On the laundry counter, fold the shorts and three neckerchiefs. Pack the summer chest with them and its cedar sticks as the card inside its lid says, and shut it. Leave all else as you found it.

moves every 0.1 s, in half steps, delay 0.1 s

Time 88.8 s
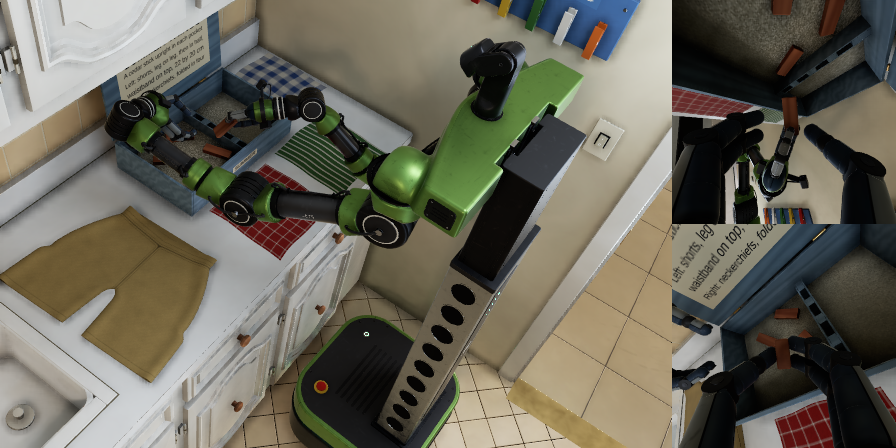C550 R487840616433569529570544557008t500486645i512512646m488512647e603862591 L456834600563567539478467592044t500531645i512470647m488470647e502820526

R519512524506478468500
R516512524506478468500
R516512522506480468500
R514514520506480468500
R514516518505480470500
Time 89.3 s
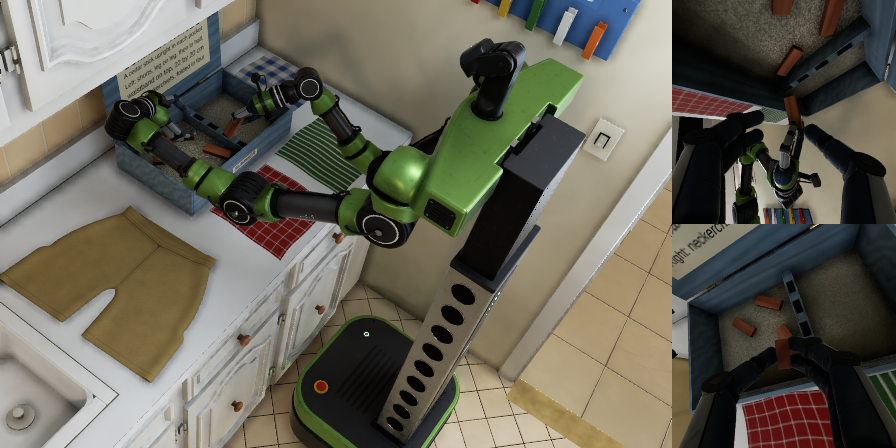C550 R490844621447581524568524570008t500486645i512512646m488512647e595856597 L456834600563567539478467592044t500531645i512470647m488470647e502820526

R512520516507480471500
R512526513508480470500
R511532512508478470500
R511532509505480473500
R508530507504484477500
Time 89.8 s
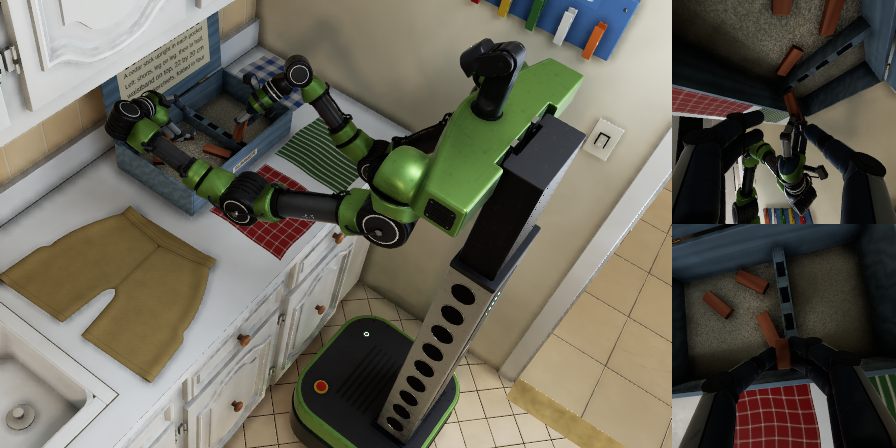C550 R493850624463590521559506581008t500486645i512512646m488512647e589851601 L456834600563567539478467592044t500531645i512470647m488470647e502820526

R507522504503490484500
hold
hold
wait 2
R502504501t500513495i500488495
R502506504
